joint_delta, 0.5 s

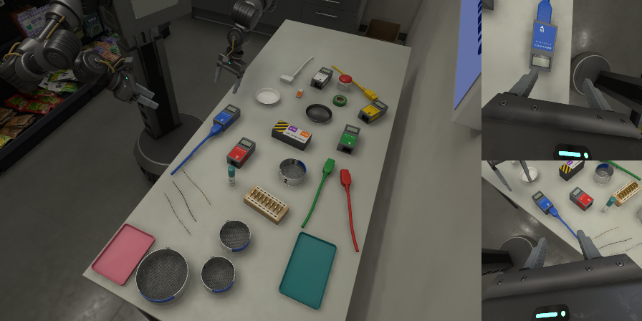R joints 62 60 -38 107 -79 10 -118, 538 -308 270, 30 61 -73, 93 -34 10, 58. L joints 80 17 -81 91 -80 -1 -97, 516 36 139, -6 -32 -95, -98 -16 12, 86. Torso joints 763. Base. Camera 1329 -644 944, -46 43 -78, 69 73 0

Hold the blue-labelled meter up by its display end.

R692360246333488587356500 L584334300293503529491500 B500500500
